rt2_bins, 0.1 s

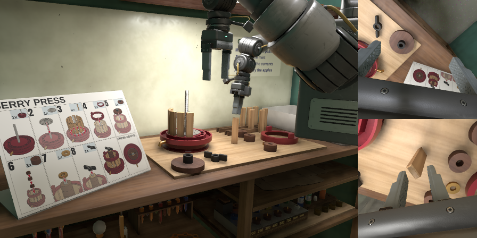R 455 -288 957, 5 17 -98, -2 -99 -17, 32. L 363 134 1132, 0 0 -100, 0 100 0, 110. Base. Camera 14 876 1169, 53 -83 -20, -84 -54 2

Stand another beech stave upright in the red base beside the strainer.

0 128 129 128 124 118 138 181 128 128 128 128 128 128 0 128 128 128
